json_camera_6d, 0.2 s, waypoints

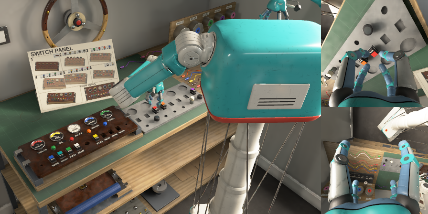R 498 -366 1544, -6 79 62, -99 1 -11, 126, tips 0 -73 123, 72 0 123, 0 72 123, -72 0 123. L -29 -31 1685, -2 76 65, -76 41 -50, 35, tips 0 24 123, 24 0 123, 0 -24 123, -24 0 123. Base. Camera 1111, 6 -78 -62
{"right": {"position": [0.498, -0.366, 1.544], "rotation": [0.094, 0.619, -0.780, -0.994, 0.013, -0.109], "gripper": 0.126, "thumb": [0.000, -0.073, 0.123], "index": [0.072, 0.000, 0.123], "middle": [0.000, 0.072, 0.123], "ring": [-0.072, 0.000, 0.123]}, "left": {"position": [-0.029, -0.031, 1.685], "rotation": [0.647, 0.508, -0.569, -0.762, 0.407, -0.504], "gripper": 0.035, "thumb": [0.000, 0.024, 0.123], "index": [0.024, 0.000, 0.123], "middle": [0.000, -0.024, 0.123], "ring": [-0.024, 0.000, 0.123]}, "base": [0.000, 0.000, 0.000]}

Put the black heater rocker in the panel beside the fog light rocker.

{"right": {"position": [0.498, -0.366, 1.544], "rotation": [0.094, 0.619, -0.780, -0.994, 0.013, -0.110], "gripper": 0.126, "thumb": [0.000, -0.073, 0.123], "index": [0.072, 0.000, 0.123], "middle": [0.000, 0.072, 0.123], "ring": [-0.072, 0.000, 0.123]}, "left": {"position": [0.002, -0.043, 1.718], "rotation": [0.647, 0.506, -0.571, -0.762, 0.393, -0.515], "gripper": 0.035, "thumb": [0.000, 0.025, 0.123], "index": [0.024, 0.000, 0.123], "middle": [0.000, -0.024, 0.122], "ring": [-0.024, 0.000, 0.123]}, "base": [0.000, 0.000, 0.001]}
